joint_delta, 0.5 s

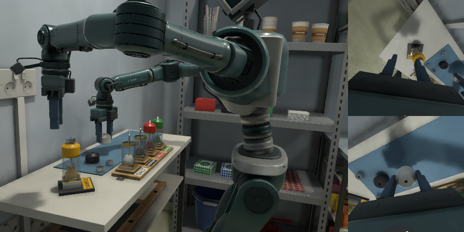R joints 83 -1 -99 52 -90 78 -117, 546 20 74, -1 0 -100, -16 -99 0, 51. L joints 109 65 -109 93 -82 88 -122, 469 386 212, 0 0 -100, 51 -86 0, 47. Torso joints 461. Base. Camera -21 978 369, 28 -94 -18, -96 -29 5

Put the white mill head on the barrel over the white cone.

R585471520664543553684490 L501500501500500502500500 T499 B500500500
